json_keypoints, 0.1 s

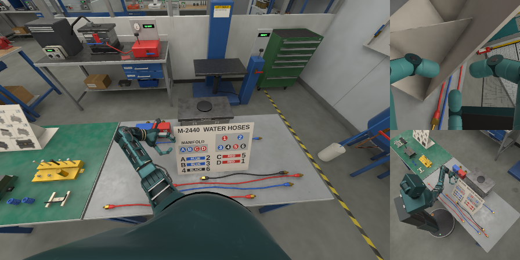R 445 208 181, 7 -92 -37, -84 -26 48, 41, tips 0 -30 137, 24 14 137, -24 14 137. Base. Camera 104 17 767, 61 14 -78, 22 -98 0
{"arm": {"points": [437.4, 318.9, 226.0, 470.8, 215.6, 166.4, 419.8, 200.1, 195.7], "thumb": [0.0, -29.9, 136.5], "index": [24.4, 14.1, 136.8], "middle": [-24.3, 14.0, 136.7]}, "base": [0.0, 0.0, 0.000]}

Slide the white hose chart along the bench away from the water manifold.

{"arm": {"points": [439.2, 296.9, 216.9, 468.6, 192.5, 159.6, 425.9, 179.4, 184.3], "thumb": [0.0, -23.9, 136.5], "index": [19.4, 11.1, 136.8], "middle": [-19.3, 11.0, 136.7]}, "base": [0.1, 0.0, 0.000]}
